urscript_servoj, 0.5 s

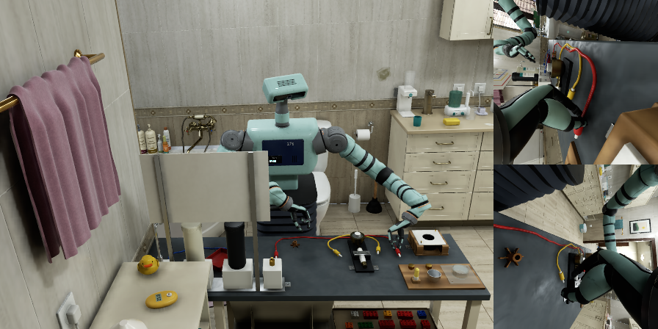R joints 45 19 -43 109 88 -85 -41, 387 80 115, 45 31 -84, -58 82 0, 14, tips 13 21 105, 13 58 105, 5 37 62. L joints -2 50 15 88 122 -92 -91, 395 455 18, 54 -2 -84, 3 100 0, 0, tips 13 -31 105, 14 -47 106, 6 -37 57. Torso joints 303. Base. Camera 1912 -23 1089, -91 -7 -41, -5 100 -5
servoj([0.7819, 0.3349, -0.7486, 1.9017, 1.5301, -1.4850, -0.7160]) # right
rq_move(211) # right
set_thumb([0.013, 0.021, 0.105]) # right
set_index([0.013, 0.058, 0.105]) # right
set_middle([0.005, 0.037, 0.062]) # right
servoj([-0.0376, 0.8708, 0.2601, 1.5444, 2.1296, -1.5981, -1.5880]) # left
rq_move(255) # left
set_thumb([0.013, -0.031, 0.105]) # left
set_index([0.014, -0.047, 0.106]) # left
set_middle([0.006, -0.037, 0.057]) # left
set_torso([0.303])
set_base([0.000, 0.000, 0.0000])

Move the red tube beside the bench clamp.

rq_move(210) # right
set_thumb([0.013, 0.021, 0.104]) # right
servoj([-0.0501, 0.9286, 0.2794, 1.6031, 2.1763, -1.6050, -1.5199]) # left
rq_move(254) # left
set_thumb([0.013, -0.041, 0.103]) # left
set_index([0.014, -0.039, 0.103]) # left
set_middle([0.006, -0.037, 0.055]) # left
set_base([0.000, 0.000, -0.0004])
